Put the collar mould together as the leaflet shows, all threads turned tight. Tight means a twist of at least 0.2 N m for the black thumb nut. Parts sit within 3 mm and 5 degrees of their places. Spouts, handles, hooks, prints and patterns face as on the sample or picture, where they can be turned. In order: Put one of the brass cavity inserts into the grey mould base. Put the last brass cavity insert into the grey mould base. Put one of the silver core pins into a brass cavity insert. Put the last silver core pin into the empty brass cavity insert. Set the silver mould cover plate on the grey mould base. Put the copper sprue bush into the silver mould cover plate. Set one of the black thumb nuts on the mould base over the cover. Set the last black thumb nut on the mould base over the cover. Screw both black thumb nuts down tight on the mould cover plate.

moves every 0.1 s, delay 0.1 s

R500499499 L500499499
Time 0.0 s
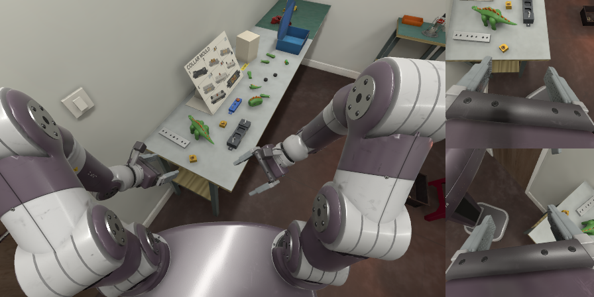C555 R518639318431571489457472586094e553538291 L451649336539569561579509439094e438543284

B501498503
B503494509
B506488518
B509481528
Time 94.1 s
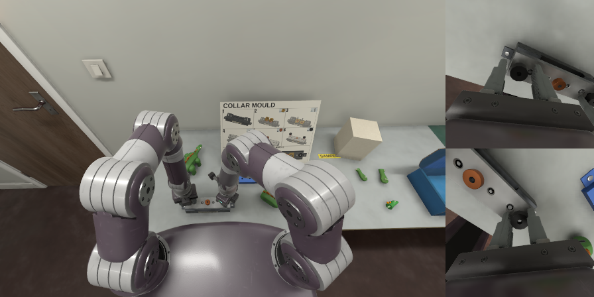C555 R506715325500600501549499587044e517590308 L463714325500600501594500535048e463587323

R501499499500446500500 L500500499500445501500
R500499499499446500500e499500502 L501500499500446500500e500501499
R500500499499446499500 L501499499501446500500
R500500499500446500500 L500499499501445500500
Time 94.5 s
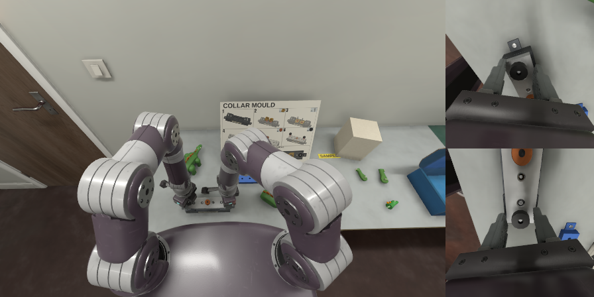C555 R506715325500600500469500595047e516590309 L463714325499600500538500592048e463587322

R501499499500446500500 L500499499500446500500
R501499499499446500500e501500501 L500499499500446500500e499500497
R500499500499447500500 L500499499501447500500
R500499500499446500500 L500499499501446500500
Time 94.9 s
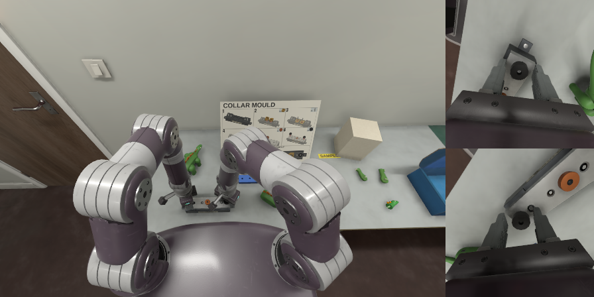C555 R506714325500600500409500542047e515589310 L463714325499600501458499591048e463587320

R500499499500446500500 L500499500501446500500
R500499499500446500500 L500499499500447499500
R501499499499446500500e498500502 L500499499500447499500
R501499499499447500500 L501499499500447500500
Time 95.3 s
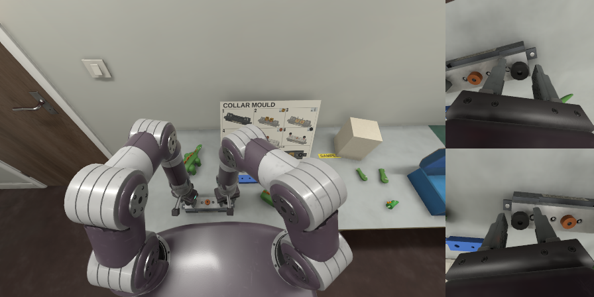C555 R506714325501600500407501463047e514589311 L463714325500600501405499531048e462587316

R501499499499446500500 L501500499501446500500
R500500499500446500500 L500500499501447500500
R500500499500446500500e497500503 L500499499501447500500
R500499500500446500500 L500499499500446500500
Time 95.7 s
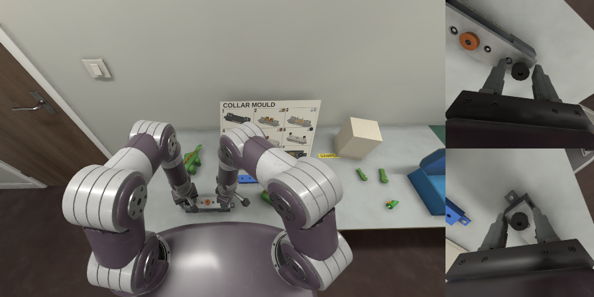C555 R506714325501600500464501407047e513589312 L463714325499600501413500451048e462587315

R501499499499447500500 L500499499500447500500
R500499499499447500500 L500499499501447500500
R500499499500446500500 L500499499501447500500
R500499500500446500500 L500499499501447500500
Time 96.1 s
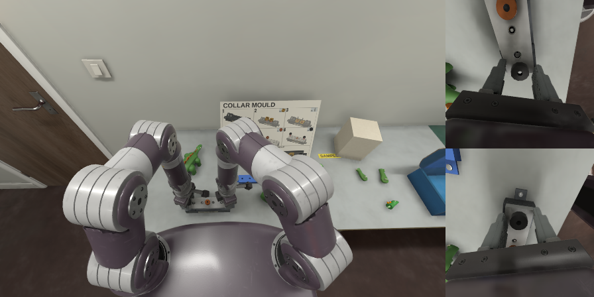C556 R506714325501600500544500410047e511588315 L463714324499600501476500403048e463588315

R500499499499447500500 L500499498501447500500
R501499499499446500500 L501499499501446500500
R501500499500446501500 L501500499500446500500
R500500499500446501500 L501499499500446500500
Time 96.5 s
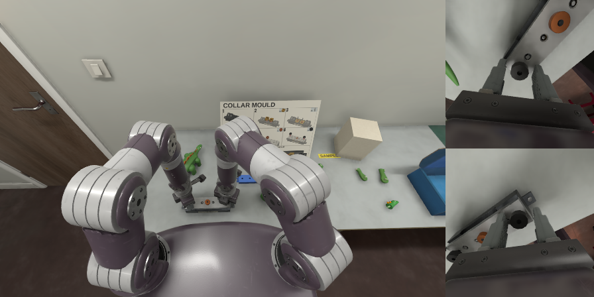C555 R506714325501600501596499471047e511588316 L463714325499600501555501416048e462588315

R500499500500451500500 L500499499501451500500
R500499499500469500500 L500499499501469500500
hold
R500499499500499500500
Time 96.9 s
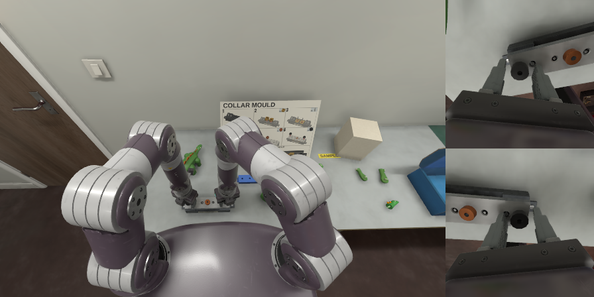C555 R506714325501600501596499529047e511588316 L463714325500600500592501460048e462588315

hold
hold
R501499499500523500475 L500499500500523500475
R501499499501546500500 L500499500500546500500
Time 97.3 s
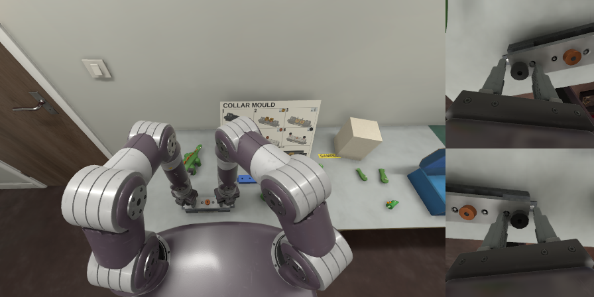C555 R506714325501600501597499524044e511588316 L463714325500600500590501456048e462588315

R501500500501554500500 L501500499499553500500
R501500499501554500500 L500500499499553501500
R502500500501555500500 L500500499500554500500
R502500499501554500500 L500500499499554500494
